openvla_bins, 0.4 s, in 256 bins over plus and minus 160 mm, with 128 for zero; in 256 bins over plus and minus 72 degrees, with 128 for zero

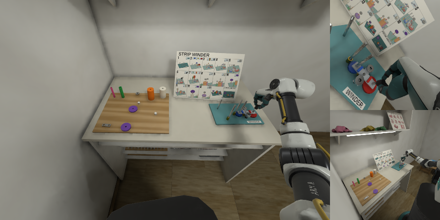R 528 -28 728, 16 65 74, -22 -71 67, 6, tips 15 31 124, 16 59 125, 7 45 63, -10 43 56, -22 42 51. Base. Head -8 43. Camera 598, 0 -69 -72

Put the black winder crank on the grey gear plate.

128 134 136 127 127 129 0 128 128 128 128 128 128 128 128 128 128 128 128 128 128 128 128 128 128 128 128
